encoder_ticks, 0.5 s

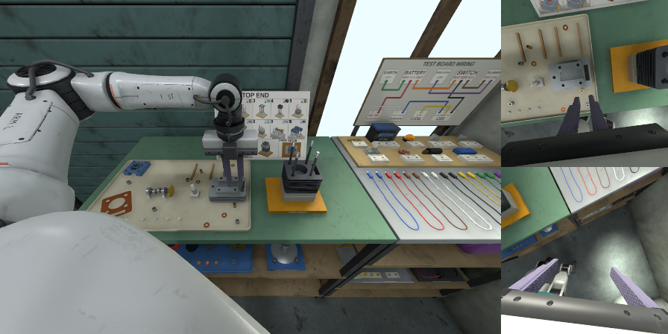R joints -27 129 46 102 -54 93 -142, 405 -302 299, 0 0 -100, 0 -100 0, 128. L joints 109 63 -105 117 -82 88 87, 402 280 134, 1 0 -100, 56 -83 1, 22. Torso joints 389. Base. Head 34 42. Camera 139 47 505, 62 42 -67, 56 -83 0
1735,3518,2569,3212,1433,3103,428,128,3285,2760,855,3374,1118,3044,3039,22,389,0,0,2048,2435,2525

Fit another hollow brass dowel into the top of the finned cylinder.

1736,3518,2569,3213,1433,3103,428,128,3195,2777,816,3392,1024,2959,3045,22,389,0,0,2048,2435,2525
